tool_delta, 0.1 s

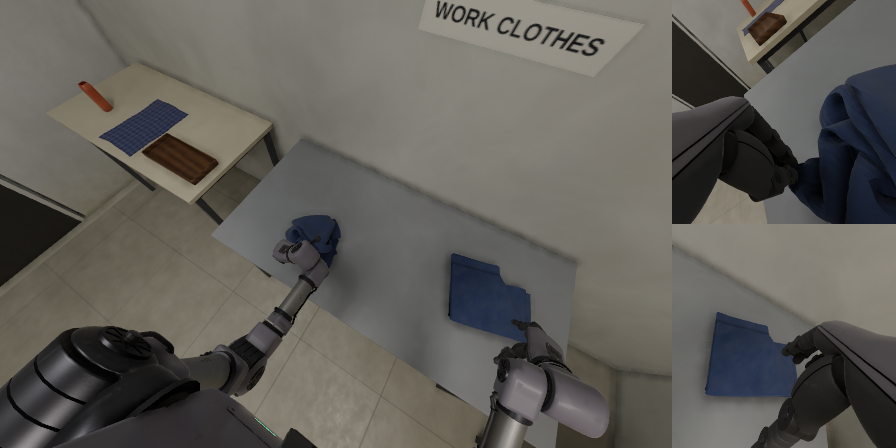R 453 662 -11, 0 100 0, 72 0 69, 96, tips 15 -12 123, 26 105 124, 5 106 125, -16 106 122, -40 102 103. L -179 852 295, 0 100 0, 85 0 -53, 0, tips 15 -38 124, 21 -50 126, 5 -49 125, -11 -47 122, -28 -49 109. Base. Head 31 63. Camera 935, 0 89 45, 100 0 0

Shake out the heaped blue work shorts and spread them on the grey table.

R500500500t500500500i500500500m500500500r500500500l500500500 L502497494501501505500t505464481i498524487m500512493r500500500l500500500 B500500500
